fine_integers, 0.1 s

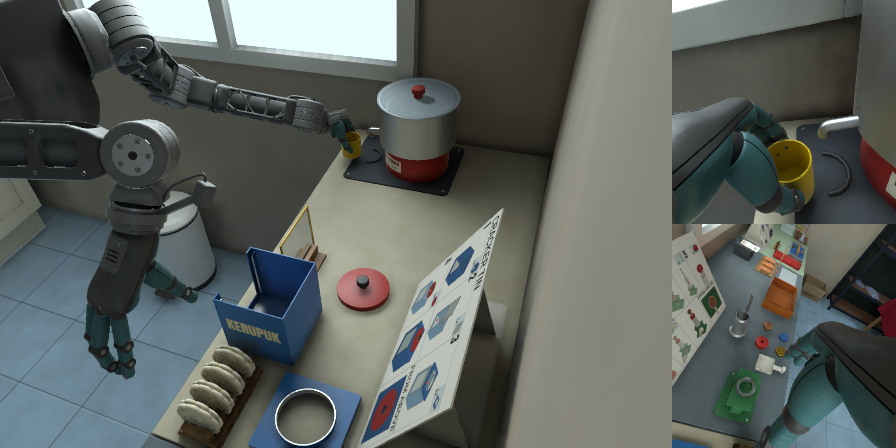R 628 29 394, 5 11 -99, 35 -93 -9, 96, tips 15 -12 123, 21 106 124, 4 106 125, -13 107 122. L 65 755 70, 18 37 -91, 77 -63 -11, 49, tips 15 -14 124, 24 -79 125, 6 -78 125, -10 -42 56. Camera 1111 -12 920, -62 41 -67, 60 79 -7
62847,2930,39425,-29925,-5339,-1077,9600,1493,-1204,12306,2112,10565,12424,394,10633,12532,-1255,10668,12163,6514,75544,7037,-25726,-11748,-4680,4947,1472,-1408,12429,2415,-7890,12532,647,-7821,12498,-1038,-4224,5597

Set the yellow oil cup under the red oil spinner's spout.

62862,2883,39467,-29935,-5332,-1078,9600,1492,-1200,12307,2113,10562,12425,393,10631,12533,-1256,10666,12164,5307,77916,6267,-25993,-11291,-4837,3461,1580,-2910,12228,2256,-7036,12453,634,-7160,12337,-1036,-4228,5589
